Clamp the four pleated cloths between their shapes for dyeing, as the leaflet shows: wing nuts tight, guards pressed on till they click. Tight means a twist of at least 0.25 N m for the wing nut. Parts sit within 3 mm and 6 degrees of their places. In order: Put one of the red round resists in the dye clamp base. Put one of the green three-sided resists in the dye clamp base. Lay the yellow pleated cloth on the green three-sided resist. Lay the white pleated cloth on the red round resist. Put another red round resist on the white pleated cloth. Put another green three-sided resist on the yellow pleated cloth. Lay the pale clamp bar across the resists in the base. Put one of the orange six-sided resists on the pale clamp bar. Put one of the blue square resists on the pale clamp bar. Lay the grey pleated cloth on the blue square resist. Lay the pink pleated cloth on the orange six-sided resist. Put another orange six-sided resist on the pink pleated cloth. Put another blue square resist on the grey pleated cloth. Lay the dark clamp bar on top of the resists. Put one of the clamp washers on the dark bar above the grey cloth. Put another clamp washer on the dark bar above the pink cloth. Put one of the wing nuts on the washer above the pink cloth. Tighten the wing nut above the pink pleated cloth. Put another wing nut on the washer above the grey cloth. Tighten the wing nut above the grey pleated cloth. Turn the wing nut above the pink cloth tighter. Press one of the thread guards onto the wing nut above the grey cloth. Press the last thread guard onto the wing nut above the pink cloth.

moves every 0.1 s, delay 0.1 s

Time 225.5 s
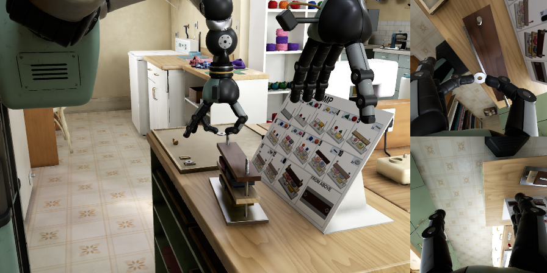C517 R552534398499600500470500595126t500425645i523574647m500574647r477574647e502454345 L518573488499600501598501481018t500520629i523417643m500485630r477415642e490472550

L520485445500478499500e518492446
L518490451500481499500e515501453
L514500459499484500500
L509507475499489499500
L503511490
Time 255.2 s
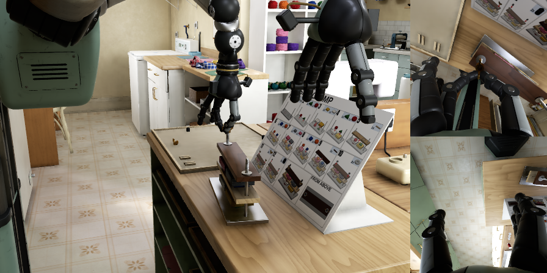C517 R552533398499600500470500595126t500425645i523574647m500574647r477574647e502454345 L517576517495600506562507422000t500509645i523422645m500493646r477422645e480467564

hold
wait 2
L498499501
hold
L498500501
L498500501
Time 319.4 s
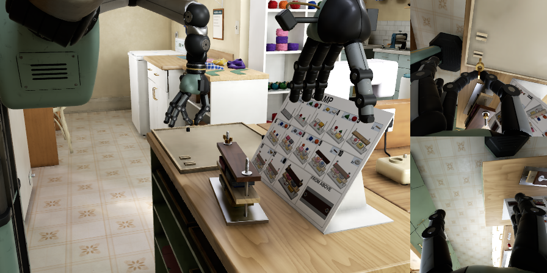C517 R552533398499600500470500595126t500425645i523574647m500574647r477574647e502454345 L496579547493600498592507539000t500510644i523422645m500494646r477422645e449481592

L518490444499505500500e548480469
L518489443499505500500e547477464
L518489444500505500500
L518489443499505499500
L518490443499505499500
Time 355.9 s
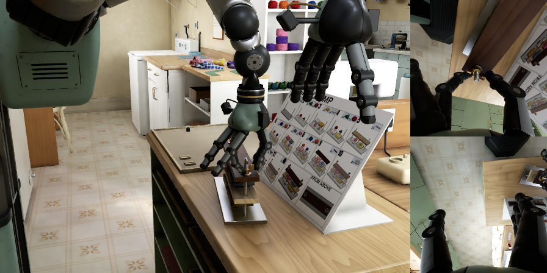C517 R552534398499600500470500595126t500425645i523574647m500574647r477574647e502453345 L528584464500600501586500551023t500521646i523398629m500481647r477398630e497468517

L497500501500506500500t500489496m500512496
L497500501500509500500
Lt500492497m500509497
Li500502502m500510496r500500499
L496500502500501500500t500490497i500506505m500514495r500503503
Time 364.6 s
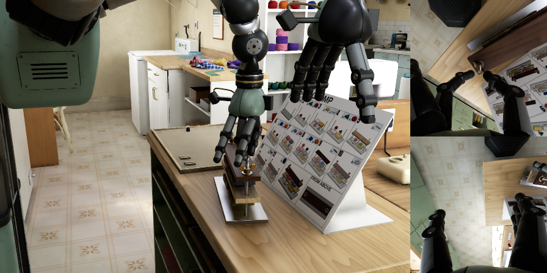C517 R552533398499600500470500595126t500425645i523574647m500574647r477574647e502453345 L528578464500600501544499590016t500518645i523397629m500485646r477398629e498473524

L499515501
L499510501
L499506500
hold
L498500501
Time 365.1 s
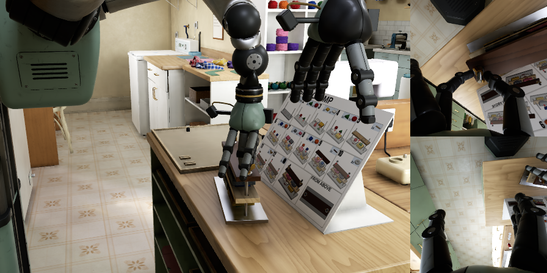C517 R552533398499600500470500595126t500425645i523574647m500574647r477574647e502453345 L528584464500600501539499592016t500518645i523397629m500484646r477397629e499477523

L498499501e500498497
hold
hold
L499499501499510500500
L499499501499521501500
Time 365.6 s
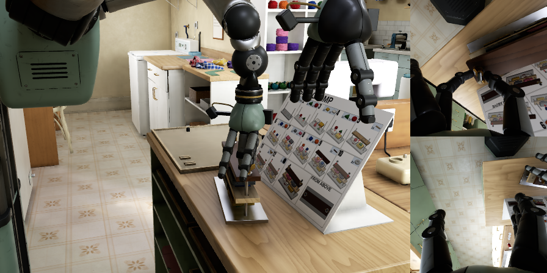C517 R552533398499600500470500595126t500425645i523574647m500574647r477574647e502453345 L528584464500600501541499591017t500518645i523397629m500484646r477397629e499475523

L499499501500525500500
L498499500500523500500
L498499500500517500500
L499499500500511500500t500499500
hold
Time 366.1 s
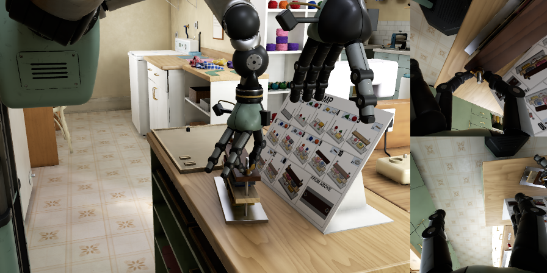C517 R552533398499600500470500595126t500425645i523574647m500574647r477574647e502453345 L528584465499600500573500568018t500519645i523397629m500483647r477397629e498473522

hold
Lt500498499
Lm500501500
L499499499500501500500t500497499
L499499499500505500500
L499499499499508500500m500502500
L499499499499506499500
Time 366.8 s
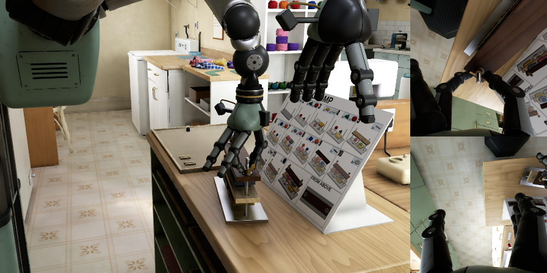C517 R552533398499600500470500595126t500425645i523574647m500574647r477574647e502453345 L528584465499600501577500564019t500519645i523397629m500482647r477397629e498472522

hold
Lt500496499m500503499
Lm500504499
L499499499500502500500
L499499499500506500500e499496495
L499499499500509500500t500495499m500505499
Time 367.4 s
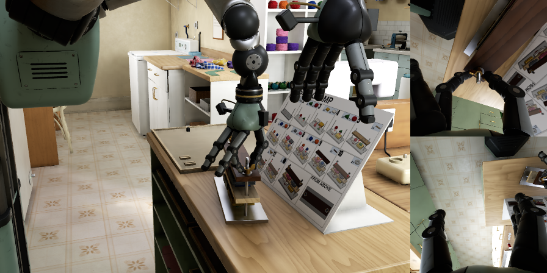C517 R552533398499600500470500595126t500425645i523574647m500574647r477574647e502454345 L528584465500600500579500561020t500519645i523397629m500482647r477397629e498472521

L498499499500508500500
Lm500506498
Lt500494498
Lm500507498
hold
L498500499500506500500t500493498m500508498
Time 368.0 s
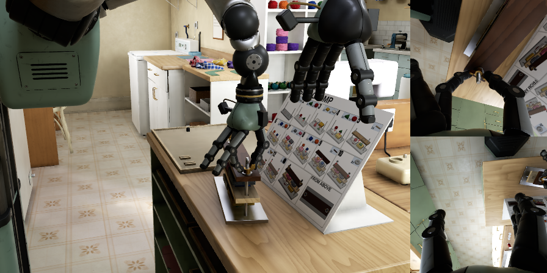C517 R552533398499600500470500595126t500425645i523574647m500574647r477574647e502454345 L528584465499600500582500557020t500519646i523397629m500481647r477397629e498471521

L498500499500508500500m500508497
L498500499500508500500t500493497m500509497
hold
Lt500492497m500511496
hold
L498499499500503500500t500494497m500509496
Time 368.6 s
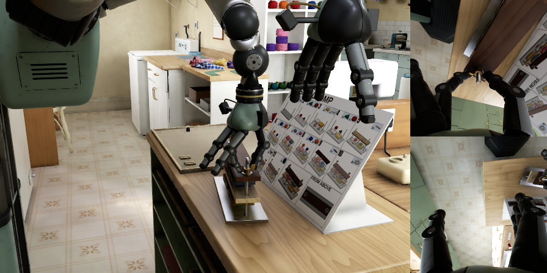C517 R552533398499600500470500595126t500425645i523574647m500574647r477574647e502454345 L528584465499600500584500554021t500520645i523397629m500481647r477397629e498471521

L498499499500492500500t500498498m500505497
L499499499500482500500
L499499499500486500500t500499498m500503498
Lt500500498m500501498
Lt500501499m500499500
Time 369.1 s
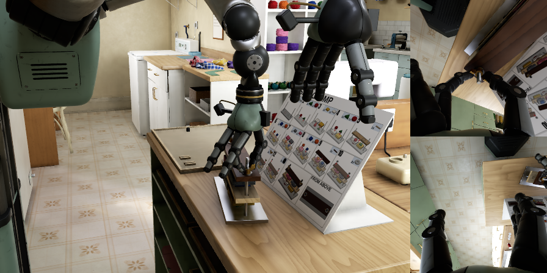C517 R552533398499600500470500595126t500425645i523574647m500574647r477574647e502454345 L528584464499600500571500570019t500520644i523397629m500484645r477397629e498473522

Lm500498500
Lt500501500m500496501
Lt500501500m500495502
L499498501t500503501m500498502
L499492501m500502501
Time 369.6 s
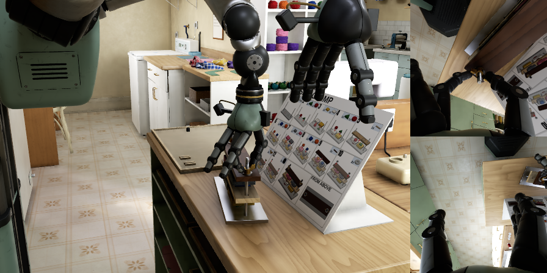C517 R552533398499600500470500595126t500425645i523574647m500574647r477574647e502454345 L528584464499600500572500570025t500522644i523397629m500479646r477397629e498473522

L498483501500499499500
L498468504500496499500t500499500m500503499r500500501
L497459509500491500500t500490498i500504503m500514495r500503503e490475512
L496467524500474500500t500481494i500506505m500526488r500506505e490484525
L495482539499456500500t500500501i500499499m500499502r500499500e491498539
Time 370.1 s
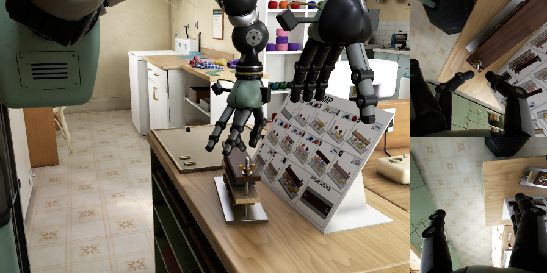C517 R552533398499600500470500595126t500425645i523574647m500574647r477574647e502453345 L527569469500600500556499583007t500517643i523400631m500493642r477399631e494464529

L495494546499448501500t500502502m500491504r500498498e491507543
L495498547500447501500t500505503i500496497e490510541
L495500546500446500500m500493502e488511539
L495500544500447500500e486510538
L494500545500446500500e484507535
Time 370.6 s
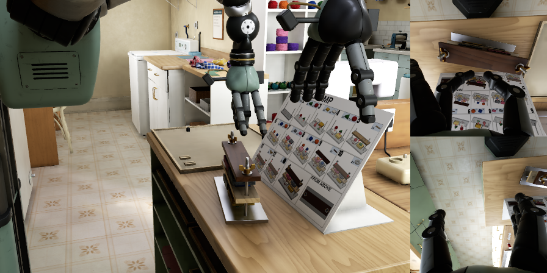C517 R552534398499600500470500595126t500425645i523574647m500574647r477574647e502454345 L525567494500600499462501592017t500518645i523397629m500484646r477398629e488468552

L494499546500446500500e481499530
L495499545500447500500e480500528
L495500543500449500500e481506528
L495506537500457501500e486511523
L496511529500466501500e490512517
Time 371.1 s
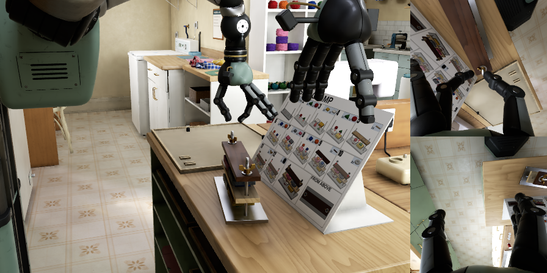C517 R552533398499600500470500595126t500425645i523574647m500574647r477574647e502454345 L523569518500600500401500517017t500518645i523397629m500484646r477398629e477471568

L498513516500481500500
L499511505
L499507500501499500500
hold
hold
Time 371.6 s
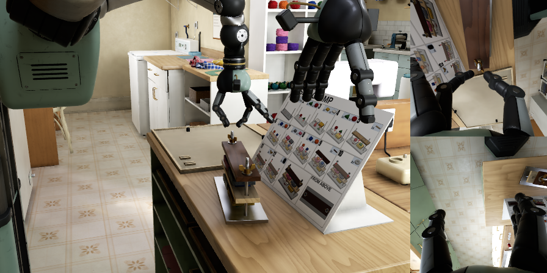C517 R552533398499600500470500595126t500425645i523574647m500574647r477574647e502454345 L523573520500600501400500506017t500518645i523397629m500484646r477398629e477474571

hold
L498506501
L498514500
L499519500
L500518500
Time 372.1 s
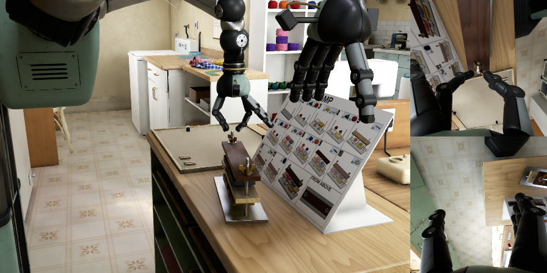C517 R552533398499600500470500595126t500425645i523574647m500574647r477574647e502454345 L523579520499600501400499506017t500518645i523397629m500484646r477398629e478477570

L499514500
L498509500
hold
hold
L499499501
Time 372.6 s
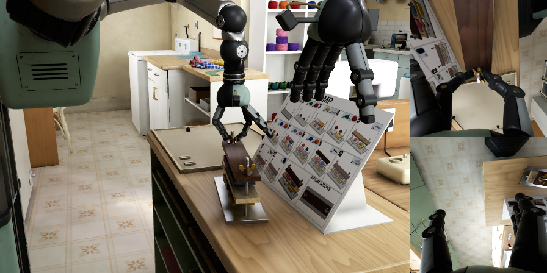C517 R552533398499600500470500595126t500425645i523574647m500574647r477574647e502454345 L523583520500600501400500506017t500518645i523397629m500484646r477398629e479480570

hold
L499500501499502500500
L499500501499514500500
L499500501500528500500e502493496
L499499500500541499500
L499499500500550499500
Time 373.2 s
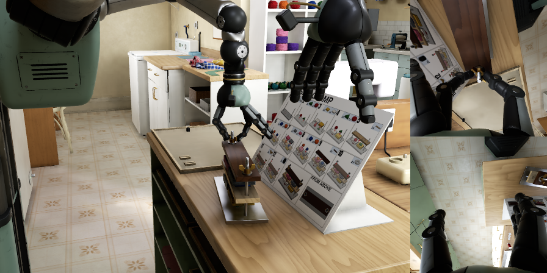C517 R552533398499600500470500595126t500425645i523574647m500574647r477574647e502454345 L523583520500600500410500543018t500519645i523397629m500484646r477398629e479478570

L499499501500555500500t500499500e502489494
L500499501500556500500
L500499501500556499500t500498500
L500499501500556499500t500497500m500502500e502488492
L500499501500557499500t500497499
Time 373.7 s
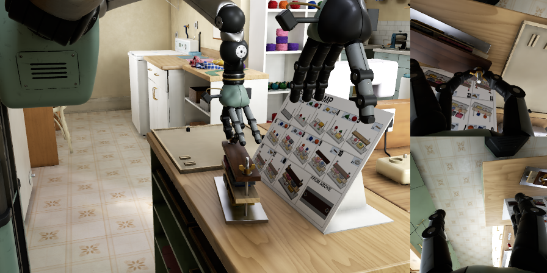C517 R552533398499600500470500595126t500425645i523574647m500574647r477574647e502454345 L523583520500600500479500598020t500519645i523397629m500482647r477398629e479472567

L500499500500558500500t500497499
L500499500500558500500m500504499e502497496
L500499500500557499500t500497499
L500499500500558499500e501500498
L500499499501558499500m500505499e502501498
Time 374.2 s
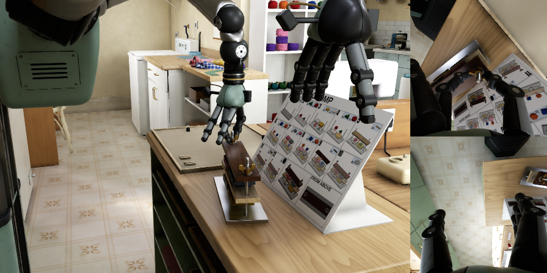C517 R552533398499600500470500595126t500425645i523574647m500574647r477574647e502454345 L523583521500600500574501568019t500519645i523397629m500482647r477398629e479469565

L500499499500557499500
L500499500500557500500m500506499e501501500
L500499500500558499500m500506498
L499499500500558499500t500496498m500507498e501502500
L499499500500559499500
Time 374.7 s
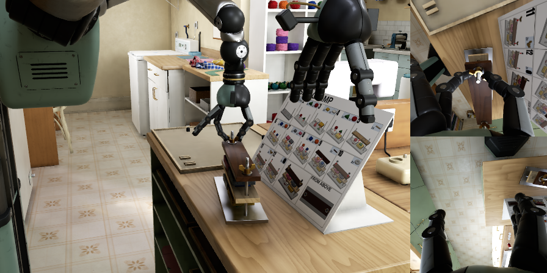C517 R552533398499600500470500595126t500425645i523574647m500574647r477574647e502454345 L523583520499600500595500470020t500519645i523397629m500481647r477398629e479469565

L499499500500557499500m500507498e501501499
L499499500500557499500m500508498e501502499
L499499500500555499500
L499499500500542499500t500495498e501500499
L499499500500529500500m500509497e501506502
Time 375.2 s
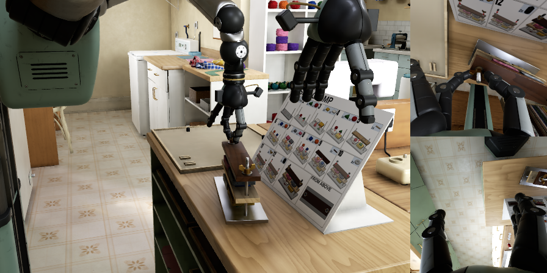C517 R552533398499600500470500595126t500425645i523574647m500574647r477574647e502454345 L523583520500600500522500402020t500519645i523397629m500482647r477398629e480469565

L499499500500522500500
L499499500500520499500t500494498
L499499500500521499500m500509497
L499498500499521500500
L499498500499517500500t500493498
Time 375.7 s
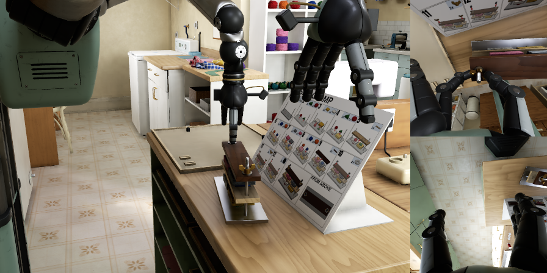C517 R552533398499600500470500595126t500425645i523574647m500574647r477574647e502454345 L523583520500600500489500401020t500519645i523397629m500482647r477398629e480469565

L499499500500515500500m500510497
L499499500500514500500e501504501
L499498500500513500500t500492498e500508504
L499499500500513499500
L499499500500513499500t500492497m500511496
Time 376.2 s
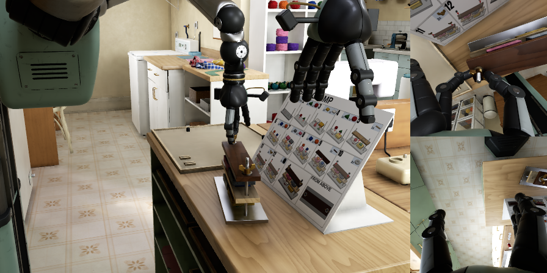C517 R552533398499600500470500595126t500425645i523574647m500574647r477574647e502454345 L523583520499600500467500406019t500519645i523397629m500482647r477398629e480470565

L499499500500512500500t500492497
L499499500500511500500
hold
L499499501499504500500t500491497m500512496
hold
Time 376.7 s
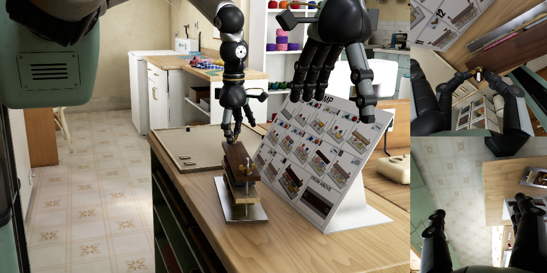C517 R552533398499600500470500595126t500425645i523574647m500574647r477574647e502454345 L523583520500600500454500411019t500519645i523397629m500482647r477398629e479469565

hold
L499499500500507500500
L499499500500510500500m500513496
L499498500500508500500t500491496
Lt500490496
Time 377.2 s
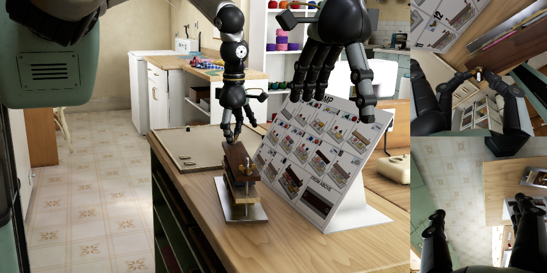C517 R552533398499600500470500595126t500425645i523574647m500574647r477574647e502454345 L523583520499600500448500414019t500519645i523397629m500483647r477398629e480469565

Lm500513495
hold
L499499500500504499500m500514495
L499499501500507499500
L499498501499510500500
Lt500489496
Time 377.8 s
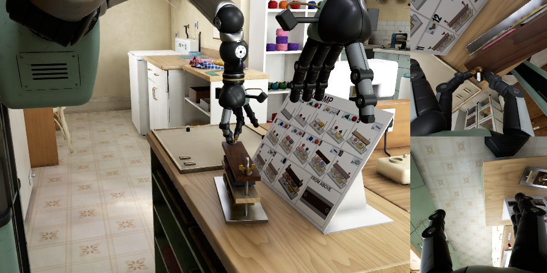C517 R552533398499600500470500595126t500425645i523574647m500574647r477574647e502454345 L523583520500600500444500417019t500519645i523397629m500483647r477398629e479469565

L499499500500505500500
Lm500515494
Lt500488495
Lt500487495
L499499501500506500500
L499498501500507500500
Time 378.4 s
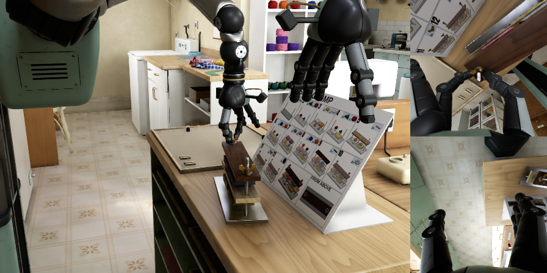C517 R552533398499600500470500595126t500425645i523574647m500574647r477574647e502454345 L523583520500600500442500418019t500519645i523397629m500482647r477398629e480469564

Lm500516494
Lt500486495
hold
Lm500517493
L498499501499503500500t500488495m500514494
L498499501499492500500t500492495m500511494
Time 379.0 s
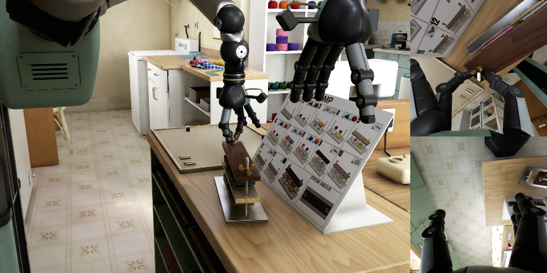C517 R552533398499600500470500595126t500425645i523574647m500574647r477574647e502454345 L523583520500600500442500418019t500519645i523397629m500482647r477398629e480469565

L498498501500482500500m500510494
L498498501500486500500t500494496m500508495
Lt500495497m500506496
Lt500497498m500503498
Lt500498499m500502499
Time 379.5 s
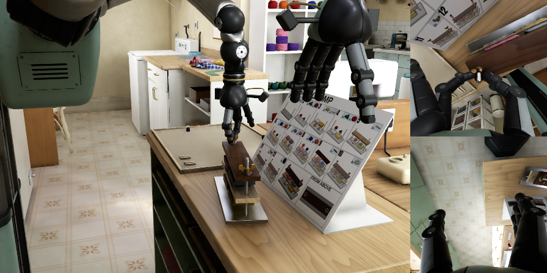C517 R552533398499600500470500595126t500425645i523574647m500574647r477574647e502454345 L523583520499600500459500409015t500518643i523397629m500485644r477398629e479470566

Lt500500499m500501500
Lt500501500m500499500
L498497500t500501500m500499500
L498491500t500502501m500498501
L498483501t500502501m500497501
L498470504500498499500t500503501m500497501
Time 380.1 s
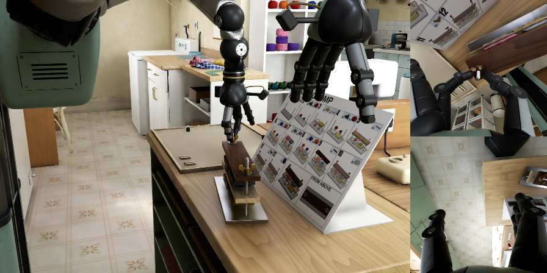C517 R552533398499600500470500595126t500425645i523574647m500574647r477574647e502454345 L523580520500600500458500409020t500520643i523397629m500482645r477398629e478468566

L496462511500496500500t500503501m500496501
L490474530500491500500t500503501m500497501
L484493549500484500500
L481506559500481500500e467515536
L482510560500481500500m500499501e467520534
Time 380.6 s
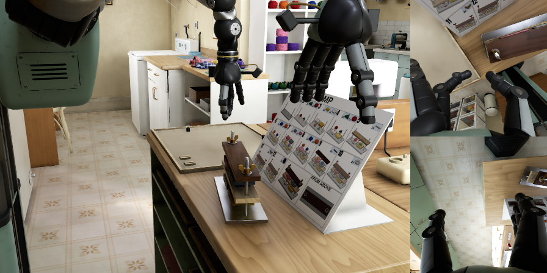C517 R552533398499600500470500595126t500425645i523574647m500574647r477574647e502454345 L518570539500600500479500402026t500523644i523397629m500479646r477398629e463465579

L482511559500481500500
L482511558501480500500
L483510556501481500500
L483510557501481501500
L483510558501481500500e473520515
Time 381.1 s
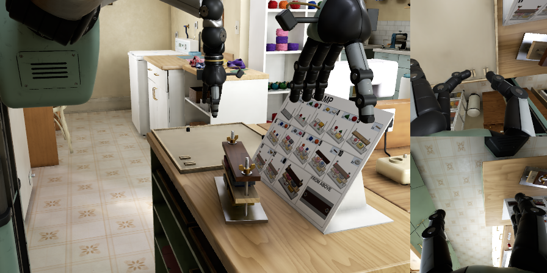C517 R552533398499600500470500595126t500425645i523574647m500574647r477574647e502454345 L508577573499600501518501402028t500523645i523397629m500478647r477398629e445474592

L482511559501480500500
L481511559501480500500
L482510558501481500500
L483510557501481500500
L483510557501480500500
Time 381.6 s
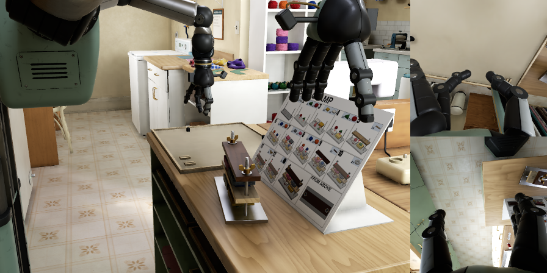C517 R552533398499600500470500595126t500425645i523574647m500574647r477574647e502454345 L500583603499600501550501413028t500523645i523397629m500478647r477398629e432483598

L483510556501481500500
L482511557501481500500
L483510557500481500500
L483511557501481500500
L484515555501482500500e521520497
